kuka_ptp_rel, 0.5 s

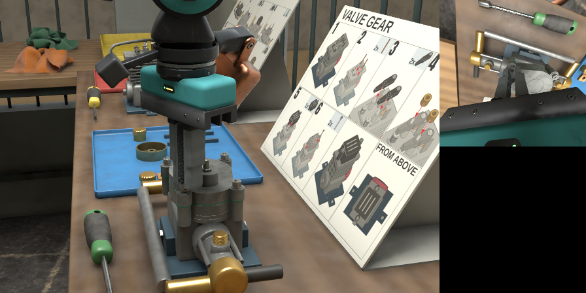R joints 2 -17 118 0 80 -34, 476 -16 120, -1 0 -100, -52 85 1, 9. Camera 395 -604 373, 19 92 -35, 98 -20 0

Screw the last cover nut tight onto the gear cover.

PTP_REL {A1 0.85, A2 -0.12, A3 0.11, A4 0.03, A5 -0.13, A6 58.56}
GRIP(0.2)
